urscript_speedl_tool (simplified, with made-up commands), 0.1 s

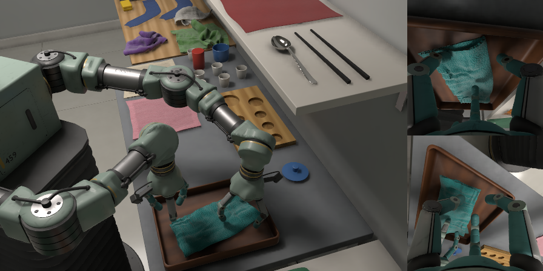R -137 800 651, 0 100 0, -26 0 96, 44, tips 0 -30 147, 26 15 146, -26 15 147. L 50 866 676, -17 98 -6, 76 9 -64, 91, tips 0 52 147, 50 -28 146, -45 -26 146. Base. Camera 899, -4 65 76, 100 6 0

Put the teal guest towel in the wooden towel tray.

right: speedl(in_tool([0.000, 0.000, 0.000, 0.00, 0.00, 0.00]), a=5)
right: rq_move(177)
right: set_thumb([0.000, 0.000, 0.000])
right: set_index([0.000, 0.000, 0.000])
right: set_middle([0.000, 0.000, 0.000])
left: speedl(in_tool([0.000, 0.000, 0.000, 0.00, 0.00, 0.00]), a=5)
left: rq_move(96)
left: set_thumb([0.000, 0.000, 0.000])
left: set_index([-0.012, 0.007, -0.007])
left: set_middle([0.000, 0.000, 0.000])
set_base([0.000, 0.000, 0.00])
